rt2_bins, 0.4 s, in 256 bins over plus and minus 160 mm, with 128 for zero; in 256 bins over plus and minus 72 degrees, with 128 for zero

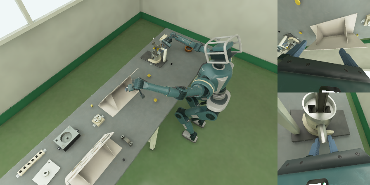R 661 -180 71, 28 61 -74, 94 -2 34, 28. L 466 578 342, 43 -31 -85, 58 82 0, 110. Base. Camera -46 1217 1409, 35 -47 -81, -82 -58 -1

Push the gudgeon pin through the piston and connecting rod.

0 128 141 128 128 128 128 211 128 128 128 128 128 128 0 128 128 128
